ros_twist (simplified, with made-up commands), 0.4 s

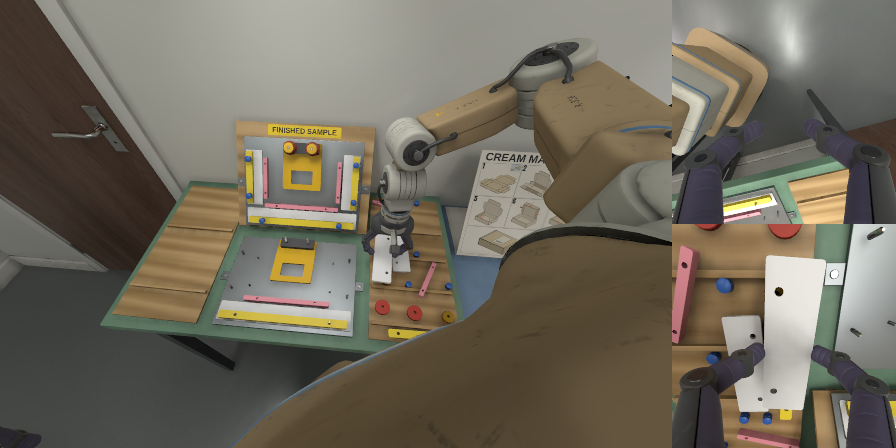R 287 -350 65, -2 1 -100, 69 73 -1, 40, tips 0 -25 146, 0 32 146. L 295 300 150, 0 1 -100, 83 55 0, 37, tips 0 27 146, 0 -27 146. Base. Head -36 52. Camera 77 -45 630, 50 -36 -79, -59 -81 0

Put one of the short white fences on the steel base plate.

right_twist: {linear: {x: 0.057, y: 0.214, z: -0.019}, angular: {x: -0.03, y: -0.05, z: 0.07}}
right_gripper: {position: 0.026}
right_thumb: {thumb_x: 0.000, thumb_y: 0.000, thumb_z: 0.000}
right_index: {index_x: 0.000, index_y: 0.000, index_z: 0.000}
left_twist: {linear: {x: 0.000, y: 0.003, z: -0.001}, angular: {x: 0.00, y: 0.00, z: 0.00}}
left_gripper: {position: 0.037}
left_thumb: {thumb_x: 0.000, thumb_y: 0.000, thumb_z: 0.000}
left_index: {index_x: 0.000, index_y: 0.000, index_z: 0.000}
cmd_vel: {linear: {x: 0.000, y: 0.000}, angular: {z: 0.000}}
head: {pan: 0.00, tilt: 0.00}
